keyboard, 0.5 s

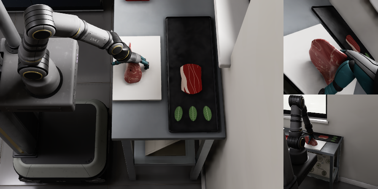R -78 1669 799, -28 96 -2, 96 28 5, 81, tips 13 -26 94, 17 104 94, 3 105 96. Base. Camera 1707, -2 93 38, 100 2 0

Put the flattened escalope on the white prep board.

> r3 s1
